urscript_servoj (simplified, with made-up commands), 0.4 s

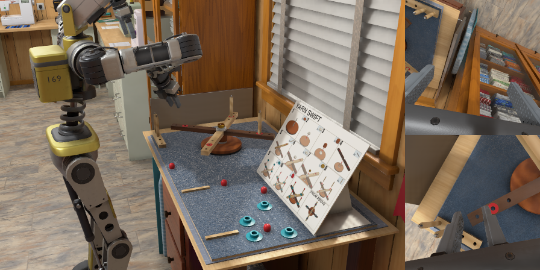R joints 100 15 -115 117 -126 59 86, 406 36 184, 45 26 -85, 51 -86 0, 29. L joints 144 81 -103 122 -71 108 -136, 324 340 437, 26 0 -97, 0 100 0, 110. Torso joints 476. Base. Camera -227 -1614 778, 38 84 -39, 90 -43 -2
right: servoj([1.7375, 0.2609, -2.0029, 2.0390, -2.2014, 1.0342, 1.5003])
right: rq_move(188)
left: servoj([2.5169, 1.4097, -1.7993, 2.1270, -1.2322, 1.8908, -2.3806])
left: rq_move(0)
set_torso([0.476])
set_base([0.000, 0.000, 0.0000])

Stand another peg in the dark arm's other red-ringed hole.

right: servoj([1.6951, 0.0559, -1.9650, 2.0340, -2.2268, 1.1180, 1.6142])
left: servoj([2.5179, 1.4072, -1.7983, 2.1248, -1.2305, 1.8918, -2.3802])
